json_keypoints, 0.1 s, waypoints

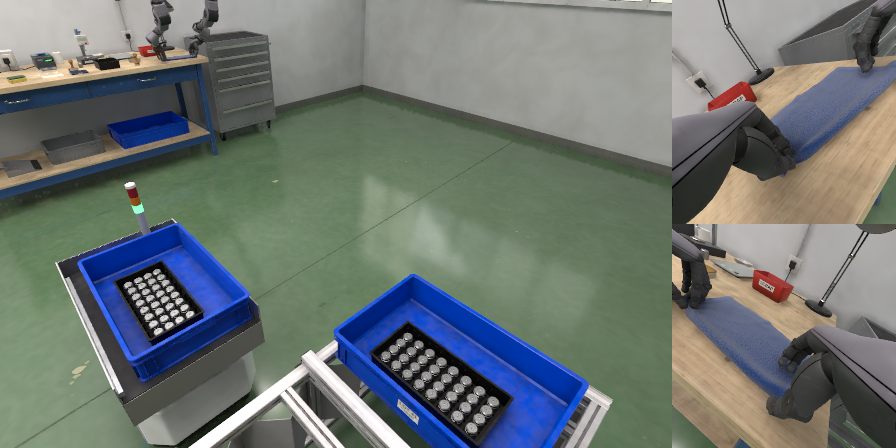R 444 -120 426, 6 25 -97, 96 25 13, 46, tips 15 16 124, 23 78 125, 5 77 126, -13 77 121, -35 78 109. L 457 117 416, 7 -22 -97, -94 31 -14, 1, tips 15 -38 125, 21 -53 126, 5 -54 124, -11 -48 121, -28 -49 110. Base. Camera -3012 1079 1046, 65 -51 -56, -62 -78 0
{"right": {"points": [436.1, -149.3, 542.0, 411.9, -127.9, 421.8, 475.5, -111.2, 430.3], "thumb": [15.3, 16.3, 123.8], "index": [23.3, 77.8, 125.4], "middle": [5.0, 77.3, 125.5], "ring": [-13.5, 77.4, 121.4], "little": [-34.6, 77.9, 109.1]}, "left": {"points": [449.1, 143.3, 532.8, 447.5, 120.4, 414.5, 467.1, 113.9, 417.4], "thumb": [15.4, -37.8, 124.9], "index": [20.9, -52.9, 126.3], "middle": [5.0, -54.4, 124.2], "ring": [-10.8, -47.8, 120.5], "little": [-28.4, -48.9, 109.7]}, "base": [0.0, 0.0, 0.000]}

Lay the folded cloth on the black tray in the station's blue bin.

{"right": {"points": [436.6, -148.1, 536.1, 412.5, -127.4, 415.6, 477.3, -111.1, 424.3], "thumb": [15.4, 16.1, 123.8], "index": [23.2, 78.0, 125.3], "middle": [5.0, 78.1, 125.2], "ring": [-13.5, 78.8, 121.2], "little": [-34.7, 78.0, 109.0]}, "left": {"points": [449.0, 144.3, 530.1, 446.3, 120.3, 412.1, 465.1, 114.1, 414.6], "thumb": [18.3, -63.0, 114.4], "index": [19.8, -36.2, 119.2], "middle": [5.0, -50.3, 122.2], "ring": [-11.1, -47.1, 120.3], "little": [-28.7, -48.8, 109.7]}, "base": [0.2, 0.4, 0.000]}
